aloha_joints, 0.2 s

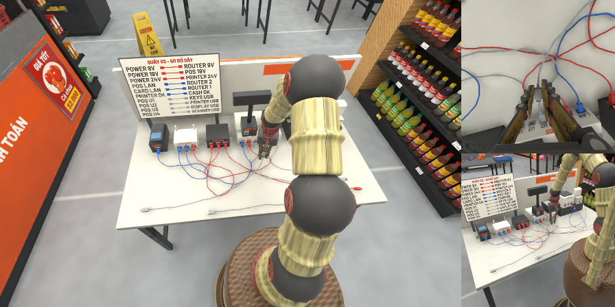R joints 23 23 30 96 -1 28 10, 540 -217 878, 4 -3 -100, 53 85 0, 17. Torso joints 253. Base. Camera 45 162 1734, 54 -21 -82, -36 -93 0
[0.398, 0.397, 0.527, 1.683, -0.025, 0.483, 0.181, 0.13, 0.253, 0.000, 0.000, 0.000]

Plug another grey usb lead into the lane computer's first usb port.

[0.381, 0.467, 0.502, 1.598, 0.009, 0.514, -0.042, 0.00, 0.253, 0.000, 0.000, 0.000]
